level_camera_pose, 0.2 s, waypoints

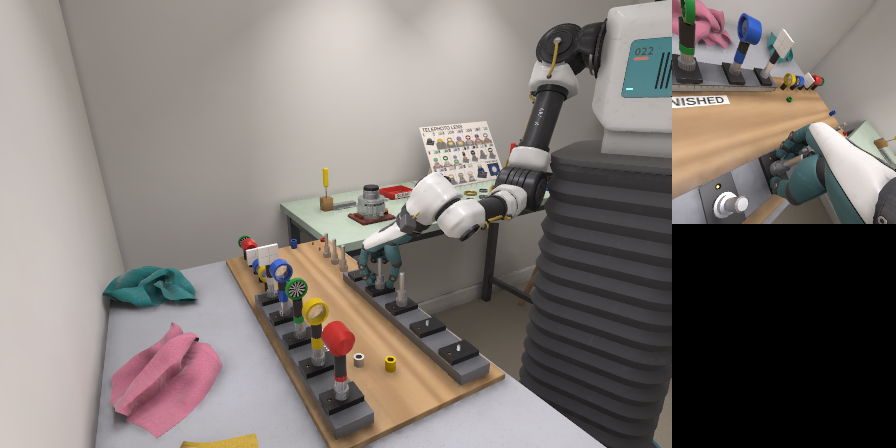R 81 397 747, 0 100 0, -88 0 47, 27, tips 15 26 125, 23 68 126, 6 67 125, -10 41 65, -21 39 59. Base. Camera 459, -1 34 94, 100 4 0
R520599437500600500412500547027t500500500i500500500m500500500r500500500l500500500 B500500500

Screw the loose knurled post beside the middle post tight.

R520599437500600500408500540027m500501500
